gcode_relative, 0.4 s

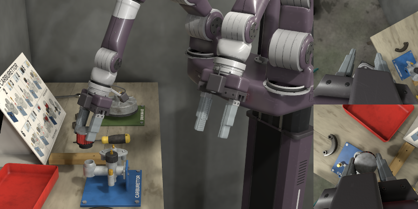R 551 -112 990, 41 5 -91, 15 -99 1, 50. L 442 324 1153, 39 14 -91, 34 -94 0, 49. Base. Camera 1028 1010 1583, -50 -77 -39, -84 54 0

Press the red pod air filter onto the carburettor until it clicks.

T1 G91 G1 X11.1 Y27.2 Z-13.0 A0.2 B0.2 C2.7 S40.4
T2 G91 G1 X0.0 Y0.4 Z-0.1
